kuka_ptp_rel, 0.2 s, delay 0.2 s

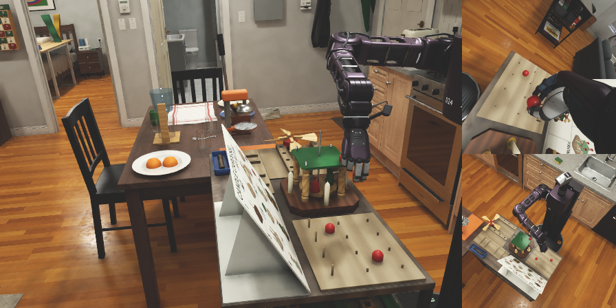R joints 98 9 -106 96 93 -54 10, 430 111 180, -6 -27 -96, 22 94 -27, 19, tips 13 23 104, 20 55 106, 5 54 106, -8 35 48, -18 34 44. Torso joints 755. Base. Camera 792 913 617, -5 -91 -40, -100 8 -5

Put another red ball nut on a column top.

PTP_REL {A1 -3.06, A2 3.15, A3 4.19, A4 -8.57, A5 5.79, A6 -5.61, A7 -21.47}
GRIP(4.3)
SET_ring({ring_x -0.9, ring_y 0.9, ring_z -0.9})
